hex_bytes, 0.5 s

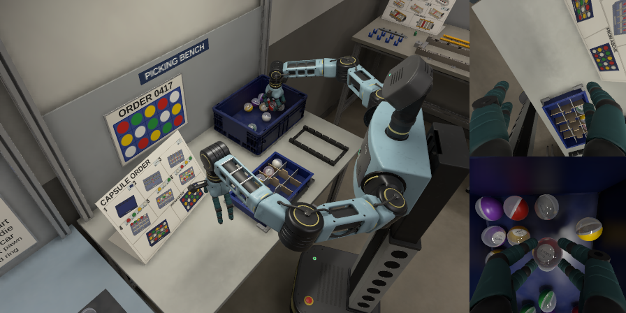R 194 1062 1379, 2 99 14, 75 8 -66, 29, tips 19 -22 131, 19 23 131, -19 23 131, -19 -23 131. L -55 910 663, 0 100 0, -40 0 92, 112, tips 18 66 131, 19 -66 131, -19 -66 131, -19 66 131. Base. Camera 1160, 0 72 69, 100 0 0

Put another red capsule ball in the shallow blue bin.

3869ED4B37DD7BF802DFD800800800800800800800800800800800800800800800800800800000800800800800800800800800800800800800800800800
